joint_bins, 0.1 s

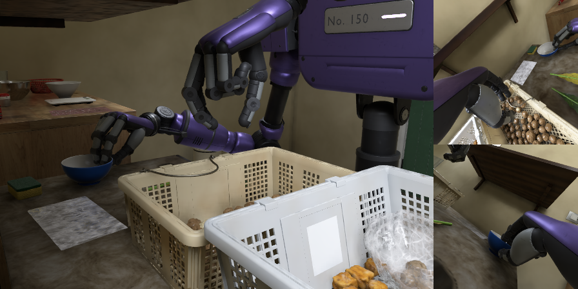R joints -3 17 27 113 85 -49 -58, 720 -499 51, 69 33 -64, 58 27 77, 5, tips 26 65 217, 41 96 219, 10 97 219, -17 70 111, -37 69 100. L joints 102 28 -85 126 64 -86 79, 613 19 259, 1 0 -100, -94 34 -1, 48, tips 26 -44 217, 41 -119 219, 11 -119 219, -17 -70 116, -38 -69 104. Torso joints 407. Camera 1055 627 395, -54 -80 -25, -83 56 0

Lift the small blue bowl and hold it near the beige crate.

128 128 128 128 128 128 128 0 128 129 128 128 128 128 128 128 128 128 129 127 128 128 127 126 133 128 132 128 133 120 74 128 128 128 128 128 128 128 128 128 128 128 128 128 128 128 128
